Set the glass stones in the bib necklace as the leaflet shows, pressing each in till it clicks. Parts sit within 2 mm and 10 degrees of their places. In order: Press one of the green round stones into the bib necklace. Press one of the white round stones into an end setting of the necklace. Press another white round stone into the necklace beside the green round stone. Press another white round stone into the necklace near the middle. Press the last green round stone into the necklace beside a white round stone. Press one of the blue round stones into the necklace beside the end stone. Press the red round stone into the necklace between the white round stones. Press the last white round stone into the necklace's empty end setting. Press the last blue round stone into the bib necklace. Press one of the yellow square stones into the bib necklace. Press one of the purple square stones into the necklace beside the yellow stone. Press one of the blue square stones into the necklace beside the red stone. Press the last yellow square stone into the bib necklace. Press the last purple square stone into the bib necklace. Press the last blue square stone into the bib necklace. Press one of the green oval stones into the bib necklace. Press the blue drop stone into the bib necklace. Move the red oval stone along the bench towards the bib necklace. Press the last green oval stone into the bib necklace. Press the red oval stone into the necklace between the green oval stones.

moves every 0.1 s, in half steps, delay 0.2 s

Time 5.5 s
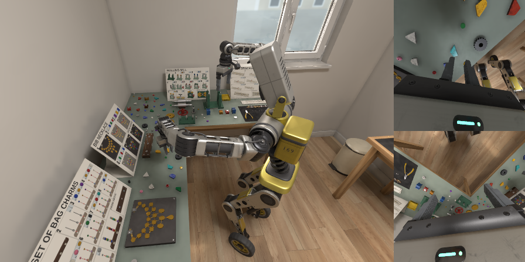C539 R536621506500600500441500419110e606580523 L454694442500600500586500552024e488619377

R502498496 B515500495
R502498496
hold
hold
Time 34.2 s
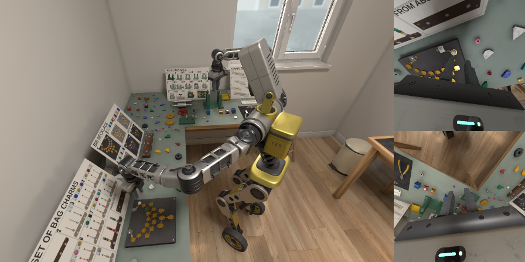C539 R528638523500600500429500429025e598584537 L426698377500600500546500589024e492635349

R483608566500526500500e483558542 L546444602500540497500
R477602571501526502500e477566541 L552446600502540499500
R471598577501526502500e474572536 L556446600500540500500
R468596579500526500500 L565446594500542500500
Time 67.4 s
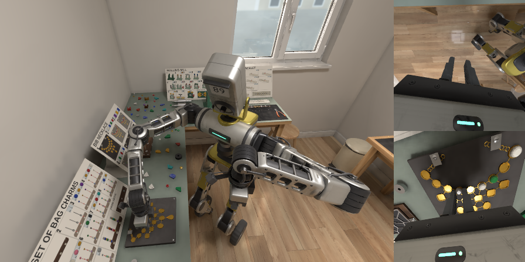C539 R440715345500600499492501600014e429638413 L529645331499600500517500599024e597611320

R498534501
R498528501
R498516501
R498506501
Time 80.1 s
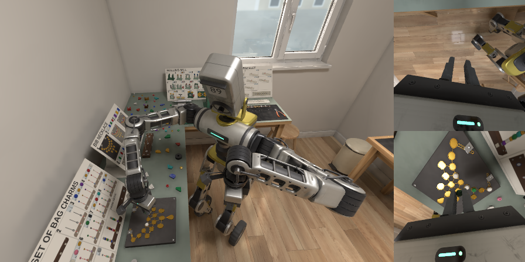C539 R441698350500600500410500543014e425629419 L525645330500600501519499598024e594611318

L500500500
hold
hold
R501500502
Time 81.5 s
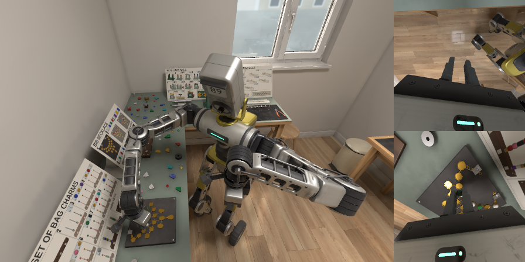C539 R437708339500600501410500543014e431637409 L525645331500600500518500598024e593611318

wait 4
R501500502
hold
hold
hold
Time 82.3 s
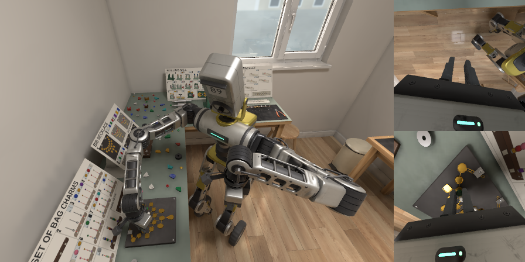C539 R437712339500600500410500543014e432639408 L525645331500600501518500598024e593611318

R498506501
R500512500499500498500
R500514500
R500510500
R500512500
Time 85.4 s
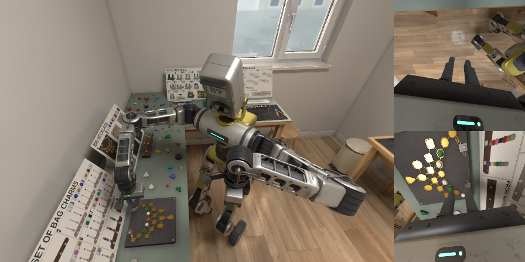C539 R425698363500600500402500481024e419631430 L525645331500600501518499598024e593611318

R450500605503440500500
R456500593501444502500
R465500572500456500500
R476500552502470499500
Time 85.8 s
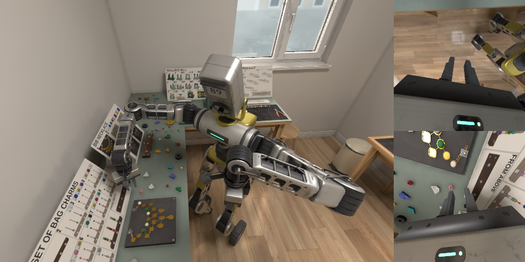C539 R415698385500600500420500440024e414631454 L525645331499600501518500598024e593611318

R487500527502484499500
R497500510
hold
hold
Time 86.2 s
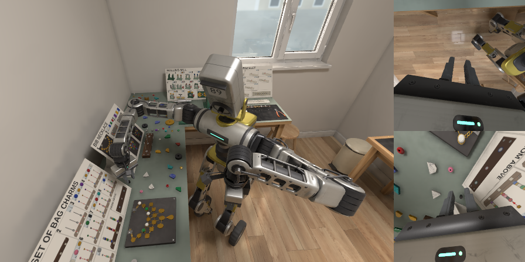C539 R410698394500600500433500426024e415632465 L525645331500600501518500598024e593611318

B499500499
B493500492
B483500479
R500500503 B470501464
L501498504 B459502450
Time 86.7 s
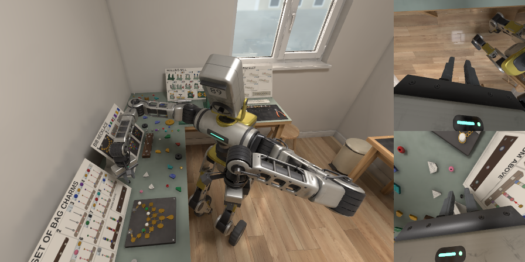C539 R411698396500600501432501427024e415632467 L525645331500600501519499598024e593611319

R501498504 B450503439
B444503432
L498500501 B441504428
B440504426
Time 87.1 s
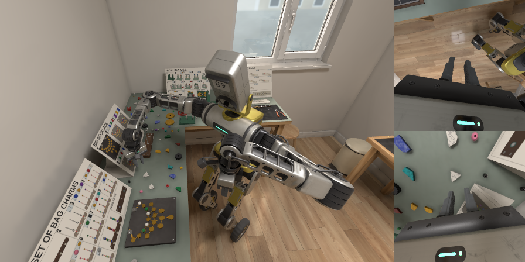C539 R418698426501600500423501437024e433632495 L523645346500600501532499595024e588611324

R500500500 B442504428
L502500499 B447503435
B455503444
B465502456
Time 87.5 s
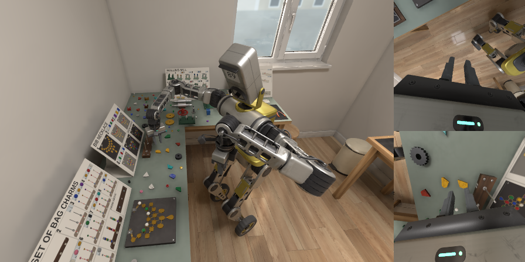C539 R438698469500600500411500455024e467632534 L523645369500600501552500586024e582611333

R499502496 B476501470
B488500485
R497502495 L500502497
hold
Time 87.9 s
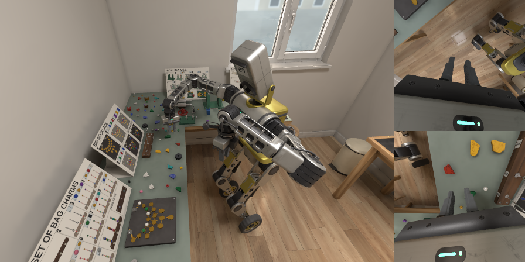C539 R456698494500600500406500467024e493632555 L526644384500600500563500578024e580611340

R499500498 L499500498
hold
hold
hold
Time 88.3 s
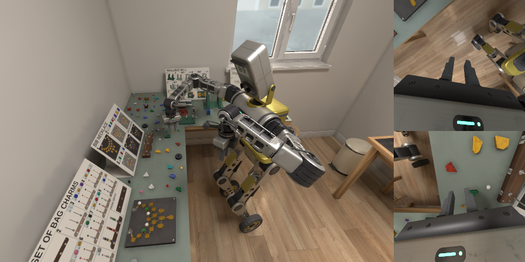C539 R456698495501600500405501468024e494632555 L526645384500600501563500577024e580611340

R494500519
R486500542
R476500569
R468500586
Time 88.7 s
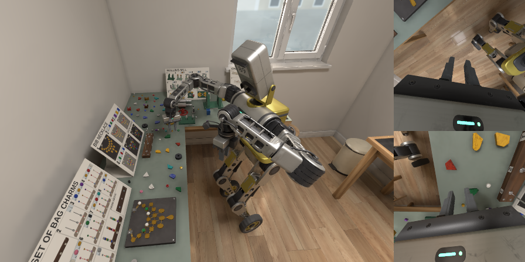C539 R455698498501600500405501468024e494632556 L526645384500600501563500577024e580611340

R467500595
R467502595
R467504595
R467510592501502502500
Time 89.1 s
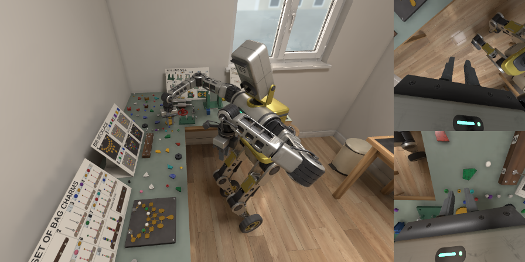C539 R449698516501600500405501468024e500634563 L526645384500600501563500577024e580611340

R473528576
R481546556
R489550530500500500500
R495542511
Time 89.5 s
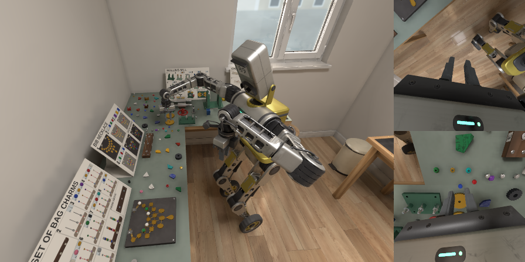C539 R443702533500600500405500468024e505635567 L526645384500600501563500577024e580611340

R500524500
hold
hold
hold
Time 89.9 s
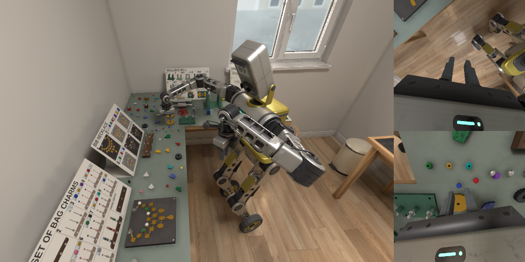C539 R442710536500600500405500468024e504638567 L526645384500600501563500577024e580611340

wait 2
R499500498e497494500
Re496494498
R499500498
hold
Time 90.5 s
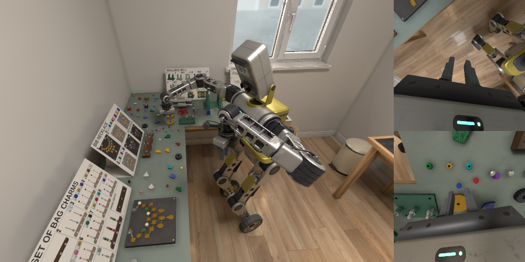C539 R442709535500600500405500469024e504637567 L526644384500600501564500577024e580611340

hold
R500510500500502500500
R500524500500504500500
R501538502500506500500
R502546499498506501500
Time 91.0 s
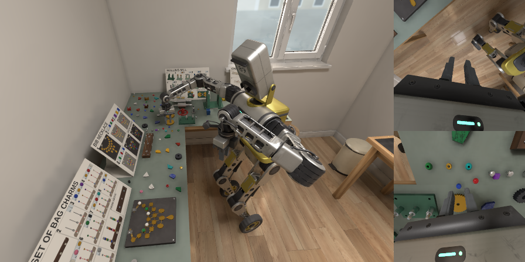C539 R442710535500600500405500469024e504637567 L526645384500600501563500577024e580611340

R502538499
R500526500500502500500
R501512502
R500504500
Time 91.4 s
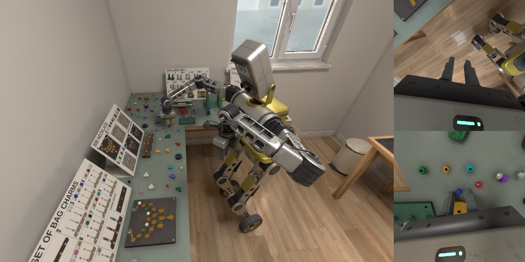C539 R442718535500600499404500472024e503639566 L526645384500600501563500577024e580611340

hold
hold
R500500500500500500476
hold
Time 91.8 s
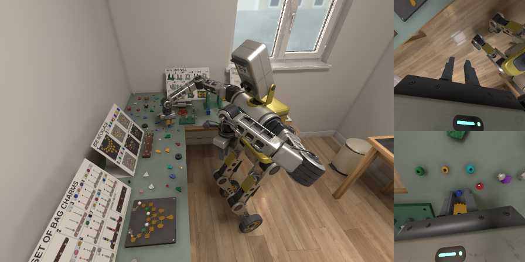C539 R442720535500600500404500473024e502640565 L526645384500600501563500577024e580611340

hold
hold
R500486500
R500462500
R500430493
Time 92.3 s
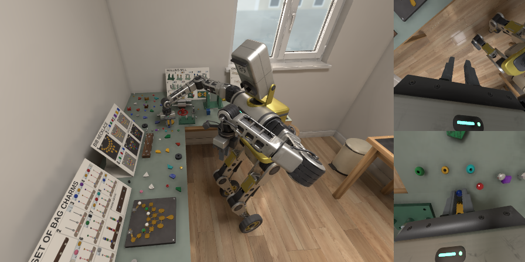C539 R442720535500600500404500473014e502640565 L526645384500600501563500577024e580611340

R502402482
R505408452
R508440415e478476476
R509472385
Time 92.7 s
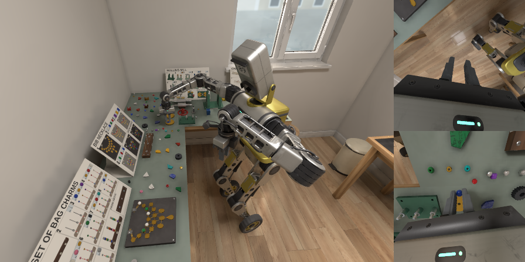C539 R442704532499600499404499473014e504637567 L526645384500600501563500577024e580611340

R511490374
R513500373
R512502376500502500500
R511500374
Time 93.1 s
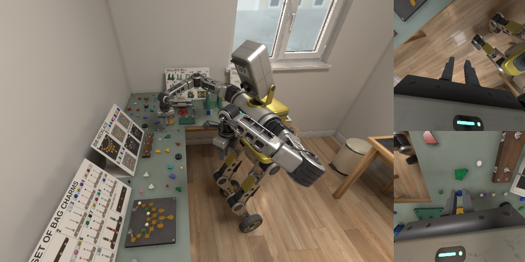C539 R444698509500600500404500473014e497633559 L526645384500600501563500577024e580611340

R513500373e455490417
R511500374
R509498375
R512500376
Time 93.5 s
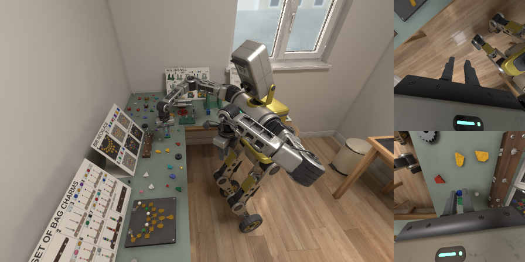C539 R447698482500600500403500474014e487632544 L526645384500600501563500577024e580611340

R512500376
R512500379
R510500387
R509500405498502501500
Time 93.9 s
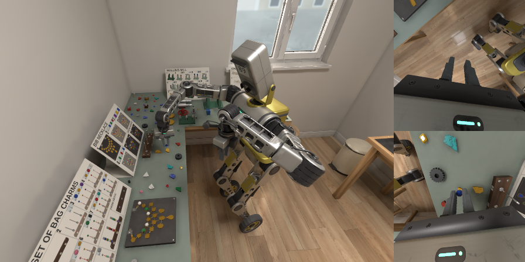C539 R449698456500600500403500474014e481632522 L526645384500600501563500577024e580611340

R508500428
R505500455
hold
hold
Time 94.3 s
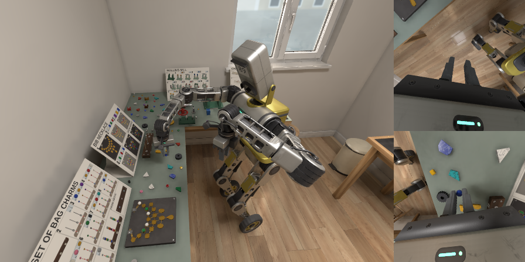C539 R451698437500600500403500475014e481633504 L526645384500600501563500577024e580611340

hold
hold
B501500501
B509500509
B522500525
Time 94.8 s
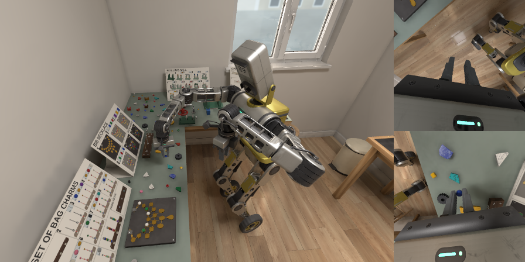C539 R451698436500600500403500475014e481634501 L526645384500600501563500577024e580611340

R498502497 L498502497 B537501542
R498504494 B549503556
B557504564
L500500497 B559504568
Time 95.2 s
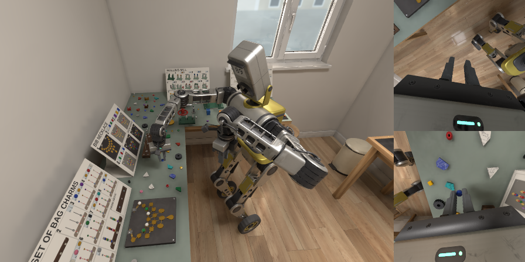C539 R446698424499600499405499468014e471634491 L524644377500600500558500581024e580611337

B557503566
B551503558
B540502546
L501500502 B526501530
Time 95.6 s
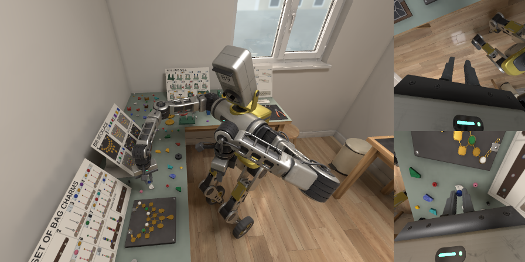C539 R435698386500600500413500451014e447634457 L520645355500600501541500591024e584611327

B510500513
R499496506 L501498504
hold
hold
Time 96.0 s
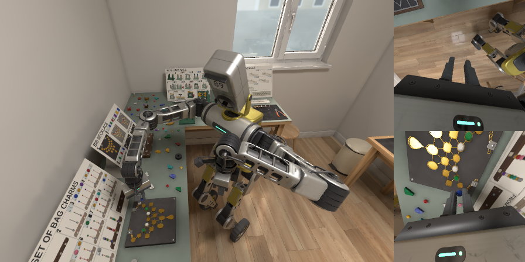C539 R432699366500600500418500442014e437634438 L520645344500600501532499595024e586611322

hold
hold
hold
R498514501
